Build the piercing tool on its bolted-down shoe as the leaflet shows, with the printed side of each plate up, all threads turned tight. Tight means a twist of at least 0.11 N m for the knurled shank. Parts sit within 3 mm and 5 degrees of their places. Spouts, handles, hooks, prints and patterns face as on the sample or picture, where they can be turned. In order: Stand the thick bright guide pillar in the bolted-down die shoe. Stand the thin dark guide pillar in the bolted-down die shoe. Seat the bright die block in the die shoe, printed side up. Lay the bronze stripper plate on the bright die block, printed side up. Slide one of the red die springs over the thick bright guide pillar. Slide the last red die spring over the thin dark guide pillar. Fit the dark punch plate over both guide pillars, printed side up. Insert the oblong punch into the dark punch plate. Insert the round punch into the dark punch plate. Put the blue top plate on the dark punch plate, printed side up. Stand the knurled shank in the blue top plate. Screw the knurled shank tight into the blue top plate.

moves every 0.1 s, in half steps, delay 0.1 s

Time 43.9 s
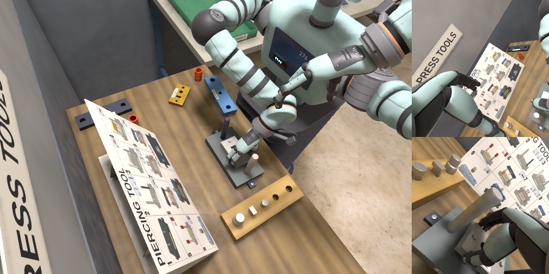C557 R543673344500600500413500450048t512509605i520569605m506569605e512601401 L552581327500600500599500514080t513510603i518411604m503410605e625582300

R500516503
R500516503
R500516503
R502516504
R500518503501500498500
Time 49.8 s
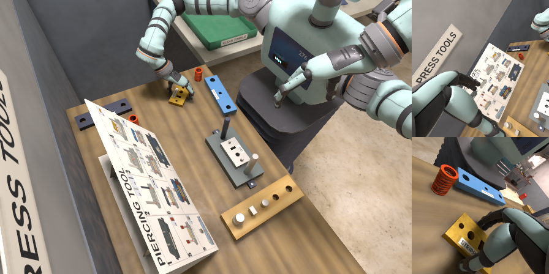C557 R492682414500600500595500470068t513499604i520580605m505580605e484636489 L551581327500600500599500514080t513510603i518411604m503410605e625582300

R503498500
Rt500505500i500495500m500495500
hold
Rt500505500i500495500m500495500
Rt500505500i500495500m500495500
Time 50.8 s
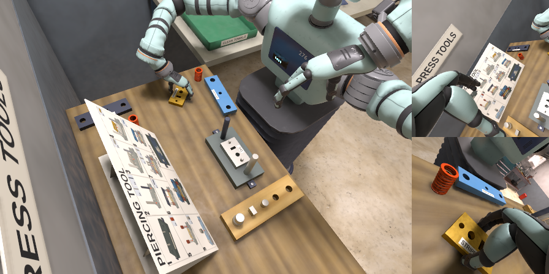C557 R492683414500600500595500470052t513505604i520570605m505570605e484637489 L551581327500600500599500514080t513510603i518411604m503410605e625582300

Rt501524497i499492499m500492498
R502488501t501524497i499490499m500491498
R502470501t501524497i499488499m500489498
R503458500m500488498
R504460501t501523496
R503466503
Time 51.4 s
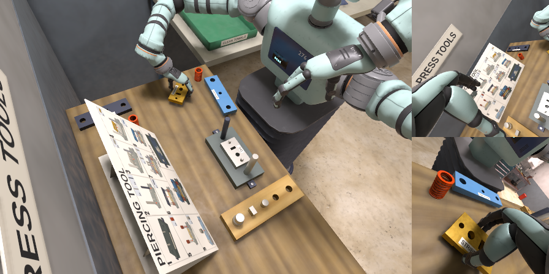C557 R492678414500600500595500470049t513508605i520570605m505570605e484634489 L551581327500600500599500514080t513510603i518411604m503410605e625582300

R502478501
hold
hold
R501490483500512500500
R499488463500526500500
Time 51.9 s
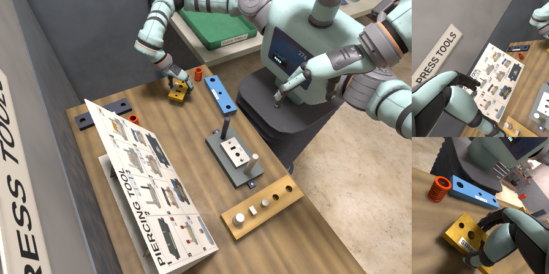C557 R491675414500600500595500468049t513508605i520570605m506570605e483632489 L551581327500600500599500514080t513510603i518411604m503410605e625582300

R496484442500542500500
R495480424499554502500
R495480415499562502500
R496478411497566500500
R500476412497566500500
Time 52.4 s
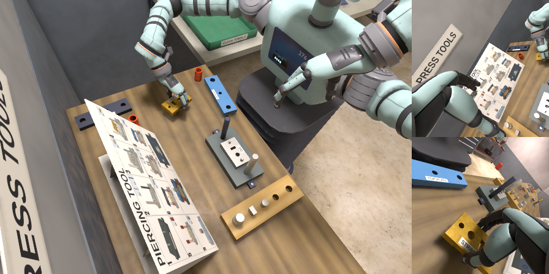C557 R490672395500600501570501429049t513508605i520570605m506570605e481634482 L551581327500600500599500514080t513510603i518411604m503410605e625582300

R506478414499566502500e493502452
R513478418499568502500
R521476421497568500500
R528476425497566500500
R534478427499566502500
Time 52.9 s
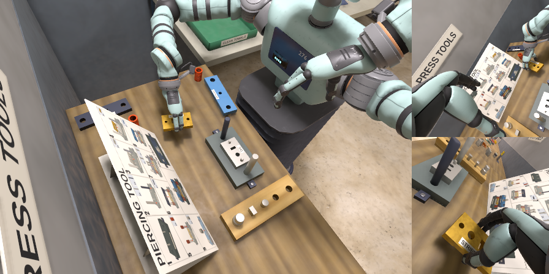C557 R492668371501600501514501401049t513508605i520570606m506570605e479632468 L551581327500600500599500514080t513510603i518411604m503410605e625582300

R544478430499566502500
R553476435499566502500
R562476440499566502500e521480390
R573478443499568502500e533474382
R582480451499566502500e546460378
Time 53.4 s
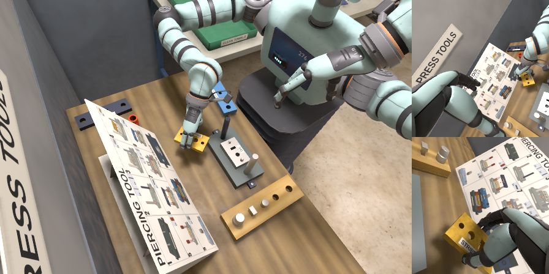C557 R506664353501600501453501412049t513508605i520570606m506570605e481626443 L551581326500600500599500514080t513510603i518411604m503410605e625582300

R591482461499562502500e558448382
R599488480499556502500
R598496498499546502500
R582500513497530500500
R565502525497516500500
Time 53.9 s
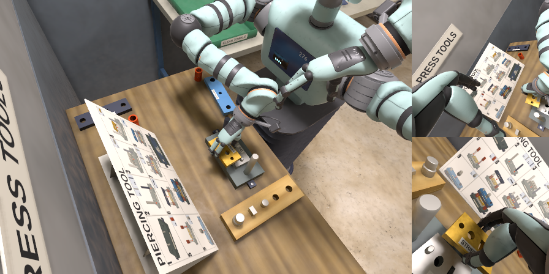C557 R531664346500600500415500447049t513508605i520570606m506570606e497613413 L552581326500600501599500514080t513510603i518411604m503410605e625582300

R544502526
R526500519501502498500
R512496510
hold
hold
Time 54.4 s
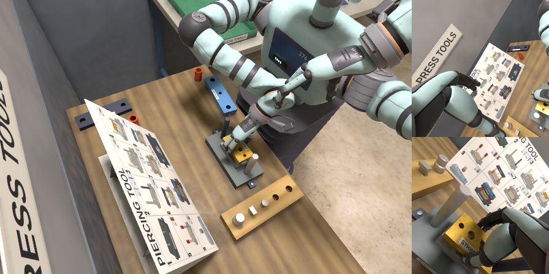C557 R540666350500600500413500451049t513508605i520570606m506570606e503607407 L551581326500600500599500514080t513510603i518411604m503410605e625582300

hold
Rt502523496m499488497
hold
R501492506
hold
hold
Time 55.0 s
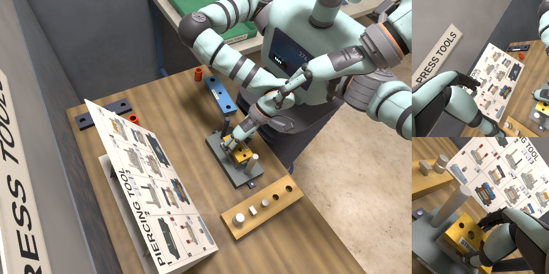C557 R540666350500600500413500451049t513508605i520570606m505570605e503607407 L551581326500600500599500514080t513510603i518411604m503410605e625582300

R502492504
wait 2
R500494503
R497498503
R497502503499498502500
R499504504e496522502
R502504504e496522502
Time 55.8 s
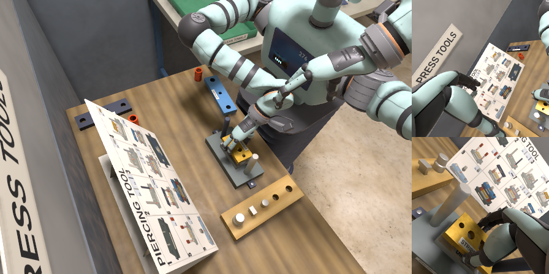C557 R539667350500600500413500450049t513508605i520570606m505570605e503608407 L551581326500600500599500514080t513510603i518411604m503410605e625582300

R502504504e500512500
R502504504e500508500
R502504504e500510500
R500504503e496510502
R500504503e500508500
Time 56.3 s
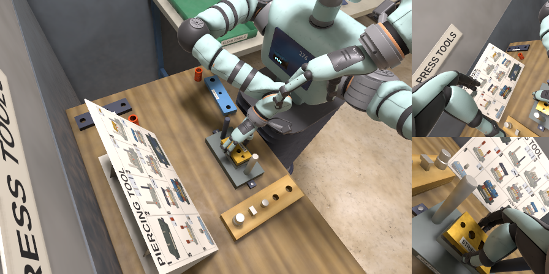C557 R539670350499600500413499450049t513508605i520570605m505570605e502612407 L551581326500600500599500514080t513510603i518411604m503410605e625582300

Re500506500
Rt500523496i500488498
hold
hold
Rt500529494i499485498m500486496
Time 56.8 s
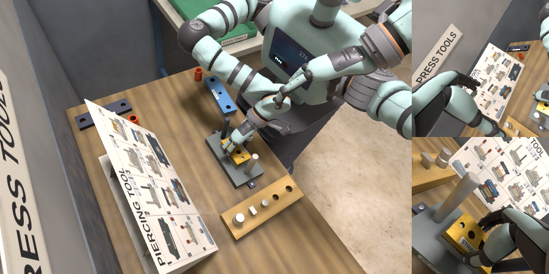C557 R539671350500600500413500450049t513508605i520570605m505570605e502613407 L551581326500600500599500514080t513510603i518411604m503410605e625582300

Rt502539488i499480496m500480494
R502498504t502541487i498479496
R502502504t503542486i498477496m499478493
R500506503
R500508503
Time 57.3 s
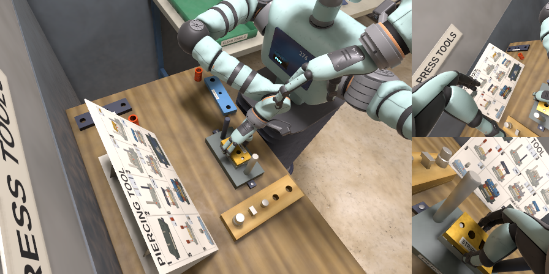C557 R539671350500600500413499450048t513509605i520570605m505570605e502613407 L552581326500600500599500514080t513510603i518411604m503410605e625582300

R500514503
R500514503
hold
hold
R502506504t502531493i499484498m500485497
